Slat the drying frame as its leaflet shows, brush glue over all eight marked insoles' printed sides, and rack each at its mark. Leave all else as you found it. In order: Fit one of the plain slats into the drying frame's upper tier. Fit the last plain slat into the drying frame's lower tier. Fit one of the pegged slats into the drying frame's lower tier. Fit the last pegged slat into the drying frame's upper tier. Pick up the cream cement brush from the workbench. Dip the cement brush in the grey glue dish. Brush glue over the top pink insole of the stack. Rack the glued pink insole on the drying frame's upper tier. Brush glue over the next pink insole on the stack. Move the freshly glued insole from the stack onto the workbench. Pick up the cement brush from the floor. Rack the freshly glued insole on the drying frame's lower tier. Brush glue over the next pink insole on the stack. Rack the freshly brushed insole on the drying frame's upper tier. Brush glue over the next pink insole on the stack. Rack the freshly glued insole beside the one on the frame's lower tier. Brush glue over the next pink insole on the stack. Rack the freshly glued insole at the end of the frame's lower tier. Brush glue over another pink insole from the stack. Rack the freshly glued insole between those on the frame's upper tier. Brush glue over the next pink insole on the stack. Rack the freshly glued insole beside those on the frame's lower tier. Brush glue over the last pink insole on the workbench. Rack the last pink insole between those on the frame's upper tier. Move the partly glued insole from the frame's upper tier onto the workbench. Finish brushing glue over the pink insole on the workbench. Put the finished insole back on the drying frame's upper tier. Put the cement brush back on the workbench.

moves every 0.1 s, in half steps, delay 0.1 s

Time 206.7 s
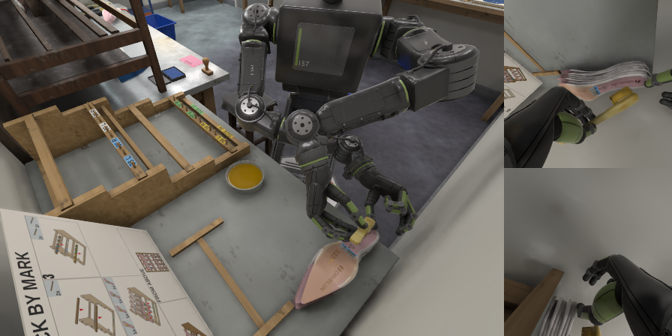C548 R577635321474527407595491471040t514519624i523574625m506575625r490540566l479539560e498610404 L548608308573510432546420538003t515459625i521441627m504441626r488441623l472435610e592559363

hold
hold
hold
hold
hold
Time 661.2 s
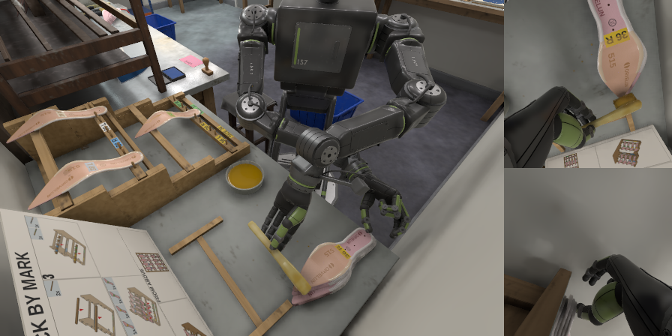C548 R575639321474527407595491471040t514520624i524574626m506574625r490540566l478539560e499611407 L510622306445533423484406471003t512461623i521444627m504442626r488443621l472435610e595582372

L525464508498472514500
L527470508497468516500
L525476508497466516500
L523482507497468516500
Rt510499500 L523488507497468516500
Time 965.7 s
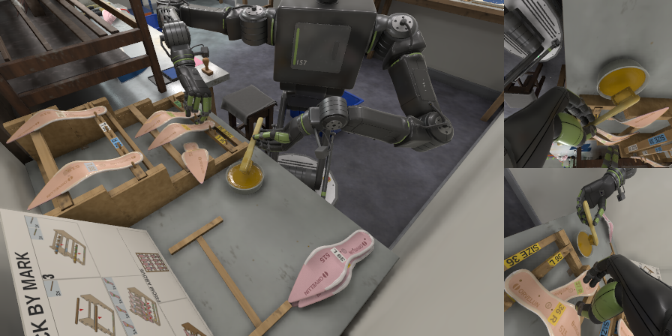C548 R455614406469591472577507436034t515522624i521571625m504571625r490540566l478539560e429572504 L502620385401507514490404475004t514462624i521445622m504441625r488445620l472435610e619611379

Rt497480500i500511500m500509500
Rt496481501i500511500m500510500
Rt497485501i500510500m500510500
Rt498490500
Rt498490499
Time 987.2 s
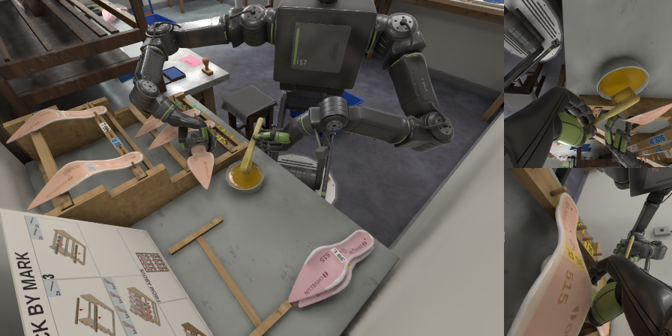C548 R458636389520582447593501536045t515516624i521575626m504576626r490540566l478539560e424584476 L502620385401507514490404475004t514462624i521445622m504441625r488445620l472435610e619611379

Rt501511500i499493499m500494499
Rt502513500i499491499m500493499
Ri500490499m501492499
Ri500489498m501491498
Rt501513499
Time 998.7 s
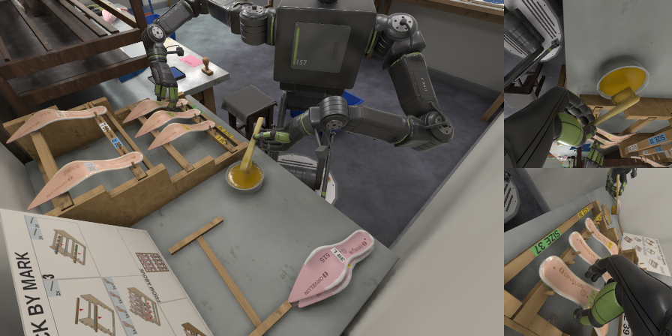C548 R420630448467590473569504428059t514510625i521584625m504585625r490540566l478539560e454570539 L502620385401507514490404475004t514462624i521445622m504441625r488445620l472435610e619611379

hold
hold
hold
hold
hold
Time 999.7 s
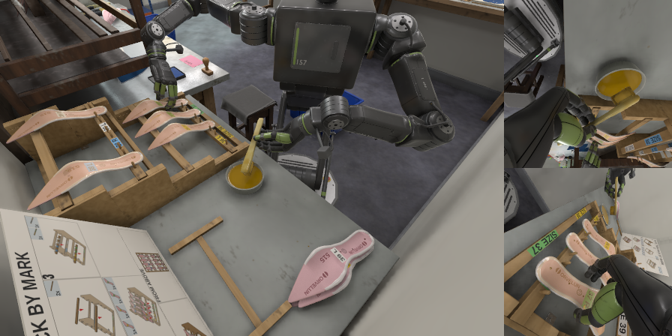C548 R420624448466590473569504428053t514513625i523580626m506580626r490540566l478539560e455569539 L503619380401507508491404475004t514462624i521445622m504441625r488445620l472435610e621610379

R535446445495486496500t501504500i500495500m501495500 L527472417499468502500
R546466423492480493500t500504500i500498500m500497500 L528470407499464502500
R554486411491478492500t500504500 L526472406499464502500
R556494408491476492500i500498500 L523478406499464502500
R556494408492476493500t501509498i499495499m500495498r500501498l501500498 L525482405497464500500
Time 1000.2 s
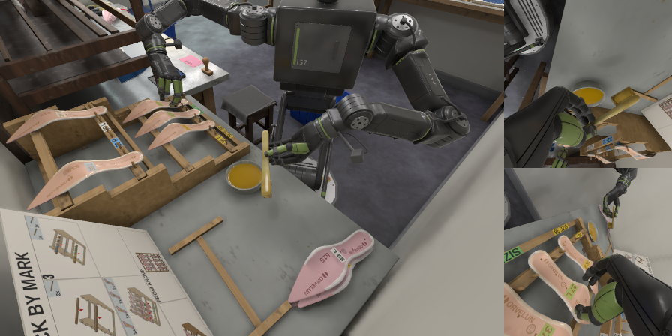C548 R433617427478590463581495441041t515518625i524574626m506574625r490540566l478539560e443570528 L510611355403506477500403475004t514462624i521445622m504441625r488445620l472435610e626605377

R556494408492476493500t500501500i499500500m500500499r501500500l501500500 L528488405497464500500
R556494408491478492500i500501500m500501500 L529492406499462502500
R556494408491478492500r500500501l500500501 L526498406499462502500
R558494410491476492500 L525502408499464502500
R555494410491476492500 L524506409499464502500
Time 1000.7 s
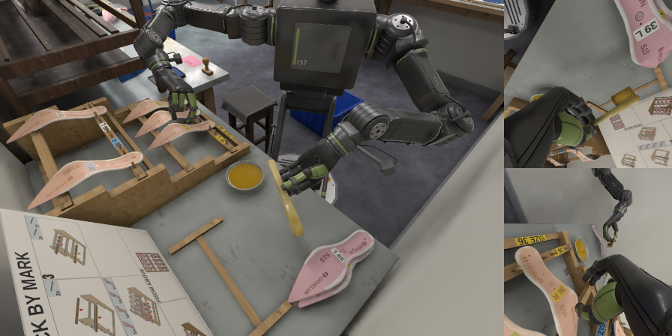C548 R448616402494588453591486461040t515519625i524574625m506574625r490540566l479539560e429573505 L517610328416505445509403478004t514462624i521445622m504441625r488445620l472435610e625603376

R556494411491476492500 L524508412497466500500
R558494410490478494500 L520506435497474500500
R562494414490480494500 L513502461499482502500
R573496426490484499500 L507498482
R585498442490488502500
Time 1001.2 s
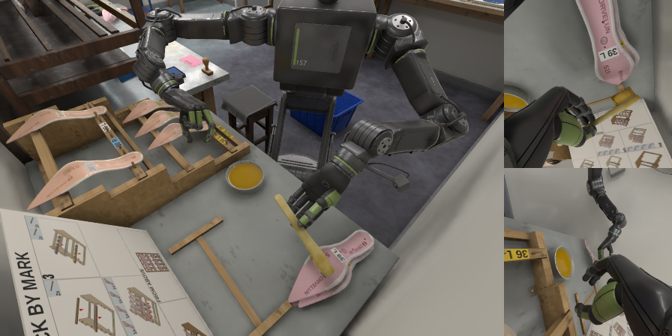C548 R465615378509584447596478481040t515519625i524574625m506574625r490540566l479539560e424577478 L522612311430503429514403482004t514462624i521445622m504441625r488445620l472435610e622603376

R600502465489496506500e499500446
R605506486488502511500
R603506500489506512500
R595508506491508511500e503486457
R593508509492508509500e507484450
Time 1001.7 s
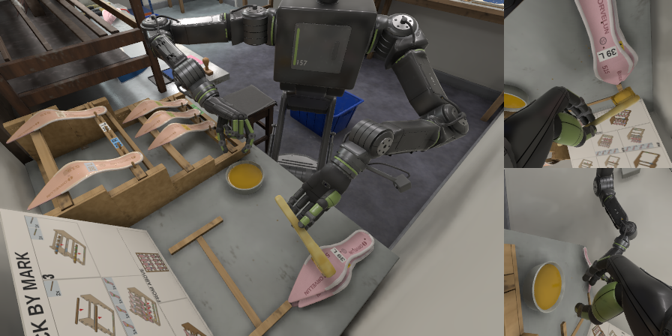C548 R491618372500579439597485481040t515519625i524574625m506574625r490540566l479539560e425575465 L522612311430503429514403482004t514462624i521445622m504441625r488445620l472435610e622603376

R593506509494506510500e511496438 Le500500500
R591508508492506512500e518516428 Le498500499
R595510506492508512500
R607510506491510513500
R612510502488510514500
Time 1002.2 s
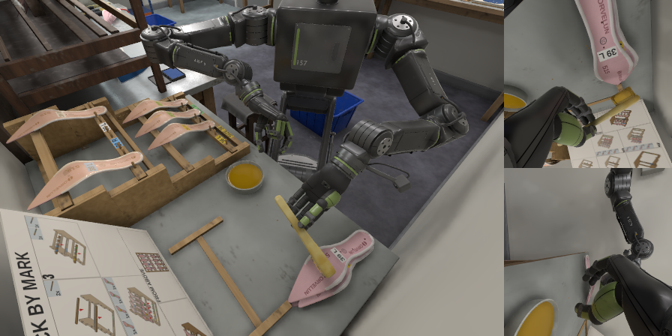C548 R517620374487574434597495475040t515519625i524574625m506574625r490540566l479539560e432580442 L522612311430503429514403482004t514462624i521445622m504441625r488445620l472435610e622603376

R613510498487510512500
R609512484485510511500
R603512468484508510500e605536398 L502498501
R590514449481504507500e595528424
R578516432478502504500e584526446
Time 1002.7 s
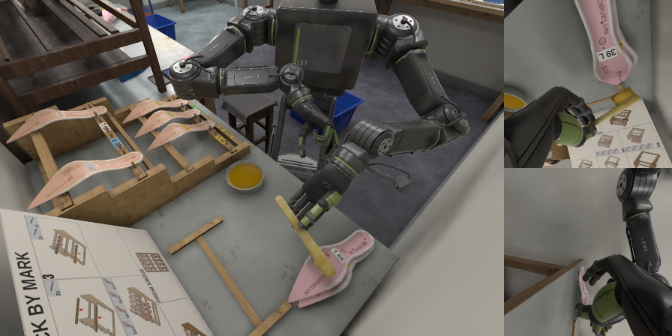C548 R545623366475562426595499468040t515519625i524574625m506574625r490540566l479539560e458590413 L522612311430503429514403482004t514462624i521445622m504441625r488445620l472435610e622603376

R567518420476500503500
R562518416476498503500
R561518415477498502500
R560520417477498502500
R559520414476498503500e574524482
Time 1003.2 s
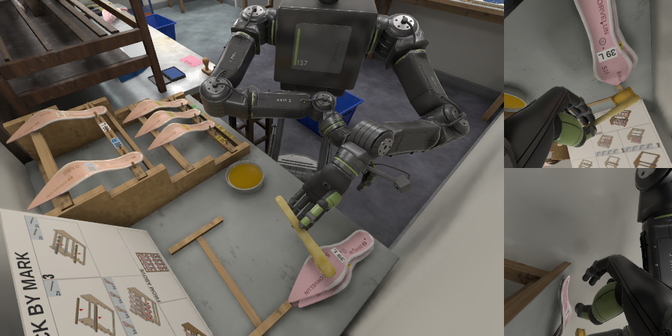C548 R563628343474545414595494468040t515519625i524574625m506574625r490540566l479539560e478599405 L522612311430503429514403482004t514462624i521445622m504441625r488445620l472435610e622603376

R559518414476500503500e577520485
R554522417477498502500e575536496
R544528422480498501500e573548508
R522536442e552540511
R502538464496498502500e527526508
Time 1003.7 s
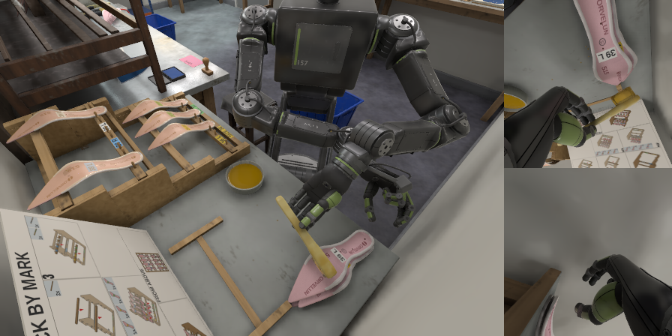C548 R577634322473529408595490470040t515519625i524574625m506574625r490540566l479539560e499608404 L522612311430503429514403482004t514462624i521445622m504441625r488445620l472435610e622603376

R492526482e509514505
R492510493e503504503
hold
hold
hold
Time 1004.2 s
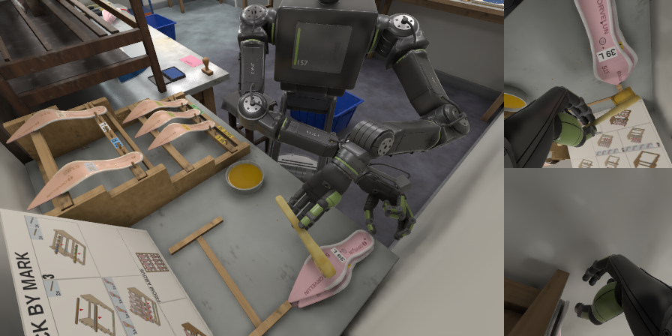C548 R577638320474528408595491470040t515519625i524574625m506574625r490540566l479539560e500609405 L522612311430503429514403482004t514462624i521445622m504441625r488445620l472435610e622603376

hold
R496496502
R495496503 L496496505
hold
hold
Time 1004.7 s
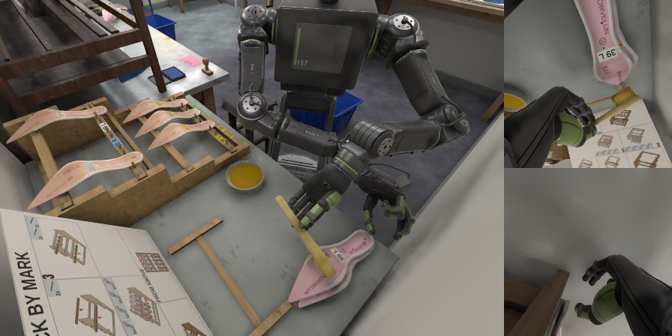C548 R576638320474528408595491470040t515519625i524574625m506574625r490540566l479539560e499609405 L522612311430503429514403482004t514462624i521445622m504441625r488445620l472435610e621603376

hold
hold
hold
hold
hold
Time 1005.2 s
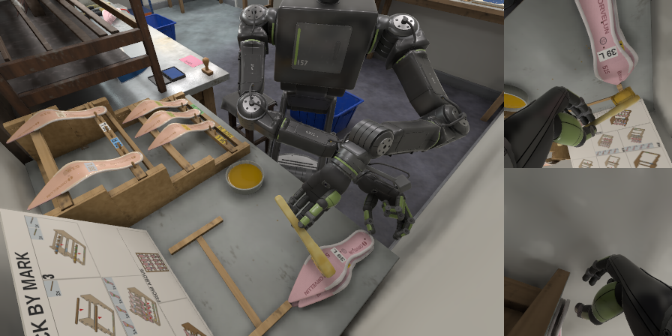C548 R576638320474528408595491470040t515519625i524574625m506574625r490540566l479539560e499609405 L522612311430503429514403482004t514462624i521445622m504441625r488445620l472435610e621603376

hold
R498506506
R495514509
R496518507
R497516503
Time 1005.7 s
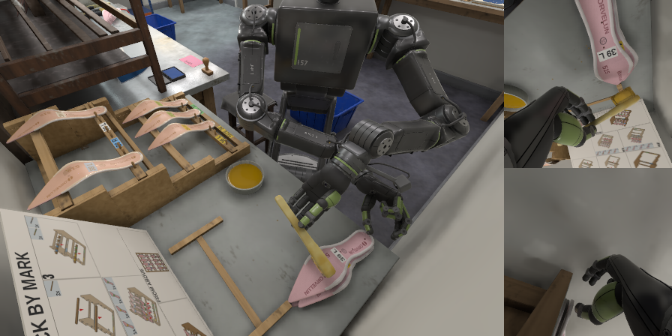C548 R576641321474528408595491470040t515519625i524574625m506574625r490540566l479539560e499611406 L522612311430503429514403482004t514462624i521445622m504441625r488445620l472435610e621603376

R499510502
hold
Rt503500500
Rt504500500
Rt505500500
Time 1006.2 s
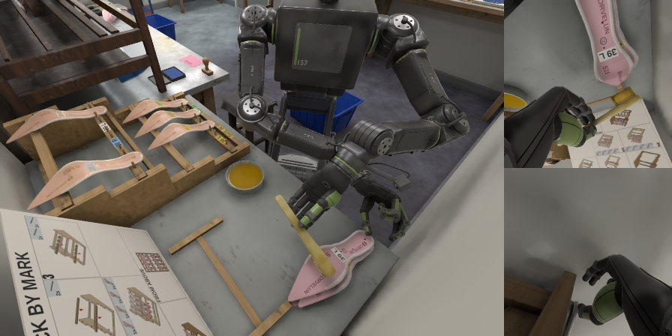C548 R576642321474528408595491471040t512520624i524574625m506574625r490540566l479539560e499612406 L522612311430503429514403482004t514462624i521445622m504441625r488445620l472435610e621603376

hold
R499502502496500502500t506499500
R499504502488500508500e509522511
R497508503483500514500t506499500
R497510503483502517500t506500500
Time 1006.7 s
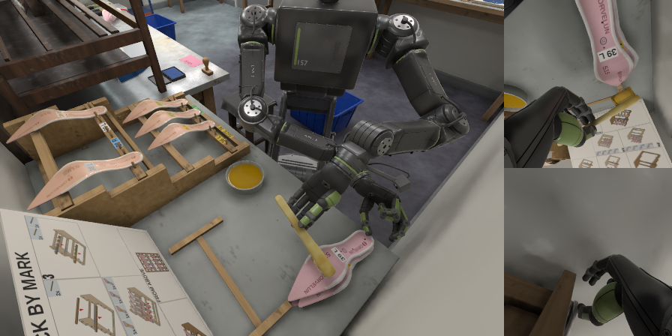C548 R576642321473519406596494471040t513519624i524574625m506574625r490540566l479539560e501615408 L522612311430503429514403482004t514462624i521445622m504441625r488445620l472435610e621603376

R499508502485502514500t507499501
R499506502492500506500t507499501
hold
hold
Rt508500500
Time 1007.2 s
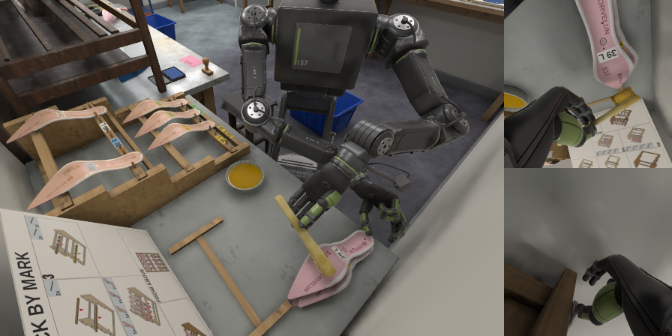C548 R576643321472511405596499471040t513519624i524574625m506574625r490540566l479539560e502616408 L522612311430503429514403482004t514462624i521445622m504441625r488445620l472435610e621603376

hold
Rt509500500
hold
Rt509500501
Rt509500501
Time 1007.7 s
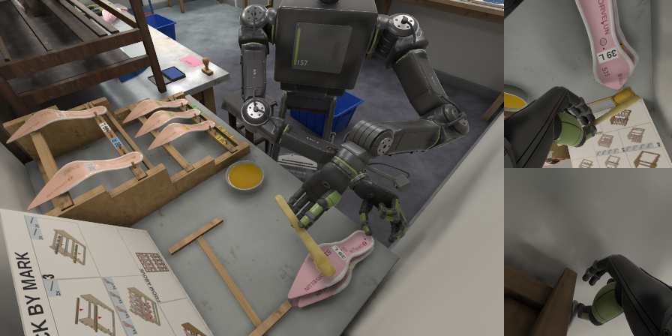C548 R576643321471511405596499471040t514519624i524574625m506574625r490540566l479539560e502616408 L522612311430503429514403482004t514462624i521445622m504441625r488445620l472435610e621603376

hold
Rt510500500
hold
hold
hold
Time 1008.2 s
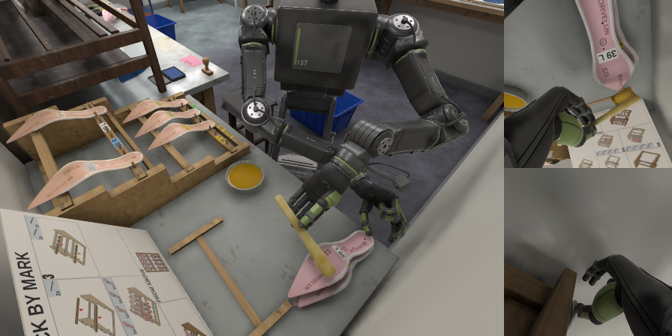C548 R576643321471511405596499471040t514519624i524574625m506574625r490540566l479539560e502616408 L522612311430503429514403482004t514462624i521445622m504441625r488445620l472435610e621603376

Rt510500500
hold
hold
hold
Rt510500500
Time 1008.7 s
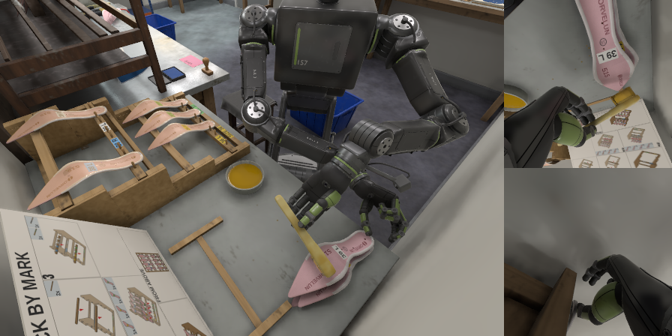C548 R576643321471511405596499471040t514519624i524574625m506574625r490540566l479539560e502616408 L522612311430503429514403482004t514462624i521445622m504441625r488445620l472435610e621603376

hold
hold
hold
hold
hold
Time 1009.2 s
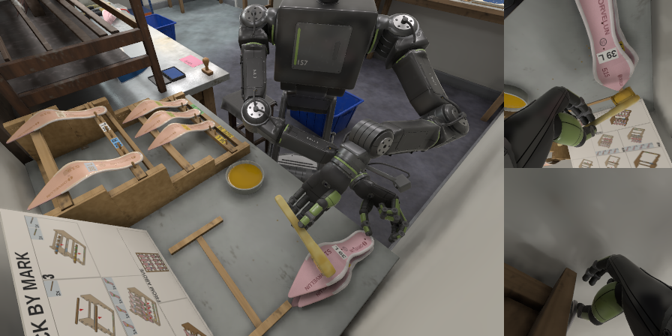C548 R576643321471511405596499471040t515519624i524574625m506574625r490540566l479539560e502616408 L522612311430503429514403482004t514462624i521445622m504441625r488445620l472435610e621603376

Rt511500500
L499500504497498500500
L504502514495498503500
L509506526492498506500
L514508539487496512500
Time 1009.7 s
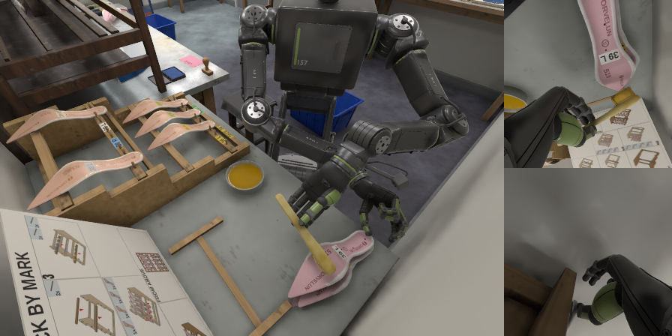C548 R576643321471510405596499471040t515519624i524574625m506574625r490540566l479539560e502616408 L523612314430499428517402486004t514462624i521445622m504441625r488445620l472435610e624605377

L518514550483494517500
L518520553481494518500
L516524549483496517500
L509528529489498509500
L501534511
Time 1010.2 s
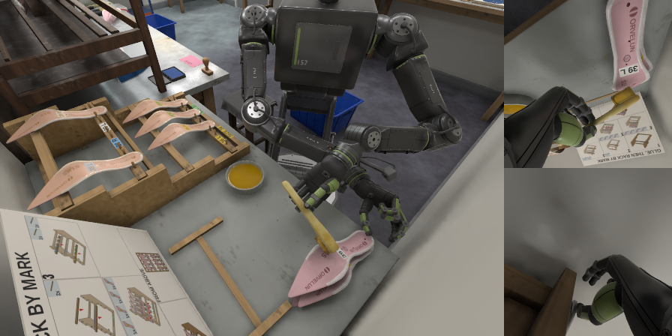C548 R576643321471510405596499471040t515519624i524574625m506574625r490540566l479539560e502616408 L527618326435479427531405500004t514462624i521445622m504441625r488445620l472435610e633619387

Rt510501500 L496538505
L499536502
L513522479e510496501
L529506454500498500500e520476489
L537498442
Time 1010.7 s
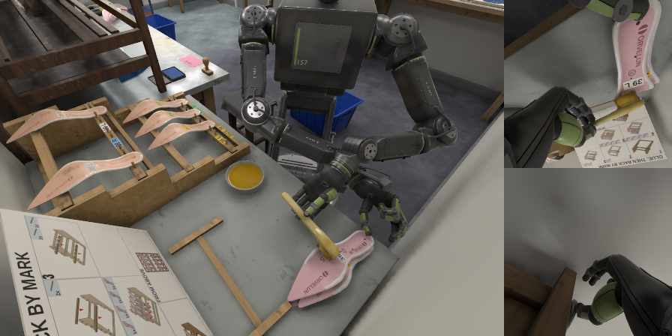C548 R576642321471510405596499471040t515519624i524574625m506574625r490540566l479539560e502616408 L530625321435478427530405501004t513463624i521446622m504441625r488443620l472435610e634620388

L529498451502500501500r501505498
L500498497
L472498542
Rt511501500 L457498561
L464498551
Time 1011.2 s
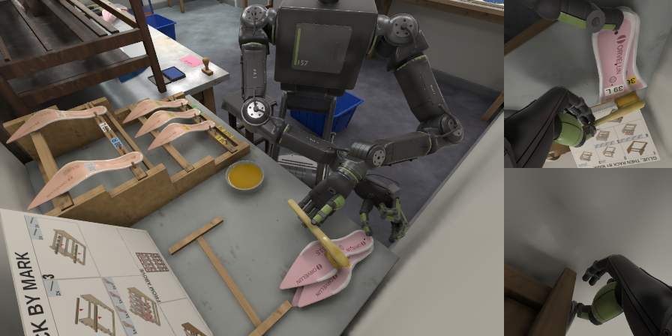C548 R576642321471510405596499471040t515519624i524574625m506574625r490540566l479539560e502616408 L529625323435478427531405501004t513463624i521446622m504441625r488443620l472435610e633621389

L493498505500500500500
L521498460
L535498438e521462482
L529498448
L500496497
